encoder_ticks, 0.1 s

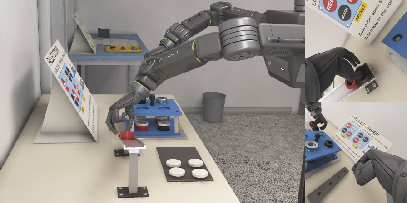R joints 113 71 -123 120 61 -31 51, 521 -224 151, 16 24 -96, 93 29 22, 0, tips 17 37 67, 15 40 104, 5 37 62, -8 34 55, -19 33 51. L joints 97 24 -120 79 57 -60 67, 652 163 60, 0 30 -95, -100 0 0, 20, tips 13 -22 104, 20 -55 105, 5 -56 105, -8 -33 55, -18 -33 50. Torso joints 723. Camera 706 1355 476, -12 -96 -26, -99 11 3
3329,2855,649,3415,2739,1700,2632,0,17,37,67,15,40,104,5,37,62,-8,34,55,-19,33,51,3149,2318,681,2944,2693,1371,2813,20,13,-22,104,20,-55,105,5,-56,105,-8,-33,55,-18,-33,50,723

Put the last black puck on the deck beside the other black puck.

3329,2855,649,3415,2739,1700,2632,0,17,38,68,15,40,105,5,37,62,-8,34,55,-19,33,50,3145,2319,680,2942,2688,1374,2815,14,13,-25,104,20,-50,105,5,-52,105,-8,-33,55,-18,-33,50,723
